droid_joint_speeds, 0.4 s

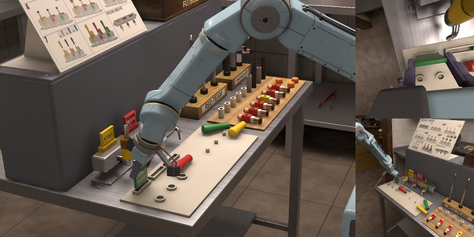R joints -27 54 -11 89 -8 16 22, 683 194 68, 43 -1 -91, 0 -100 1, 55. Torso joints 576. Base. Camera 8 1260 741, 42 -82 -39, -89 -44 -4

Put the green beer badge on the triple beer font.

[0.14, -0.33, 0.08, -0.06, -0.12, 0.46, -0.28, 0.32, 0.000, 0.000, 0.000, 0.000]
